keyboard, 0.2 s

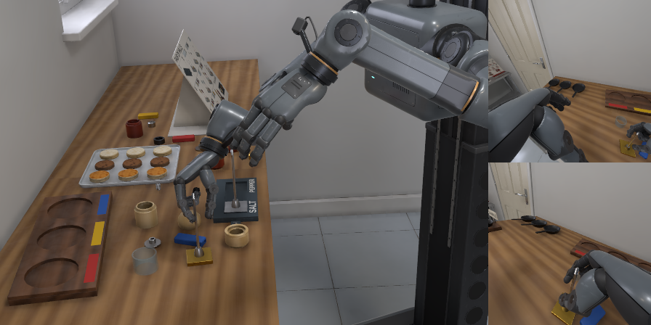R -132 647 1196, 14 89 -43, -96 0 -30, 9, tips 18 29 123, 25 65 125, 6 44 75, -13 40 67. L 13 405 1021, -29 89 35, 70 -5 71, 96, tips 17 13 122, 29 -106 123, 6 -107 125, -18 -107 121. Base. Camera 1610, -2 41 91, 100 6 0

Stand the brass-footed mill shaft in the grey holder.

R> a2 z5
